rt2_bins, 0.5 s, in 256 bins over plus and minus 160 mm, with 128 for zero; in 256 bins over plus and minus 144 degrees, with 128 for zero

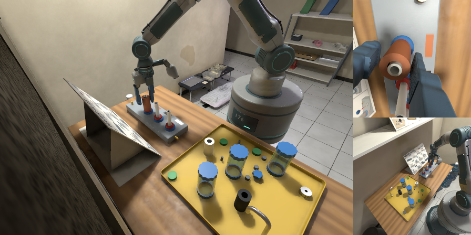R 523 -312 108, 0 -1 -100, -97 26 0, 47. Base. Camera 857 328 569, -47 -61 -64, -77 63 -4

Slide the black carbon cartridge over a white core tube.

0 127 134 173 128 128 128 122 128 128 128
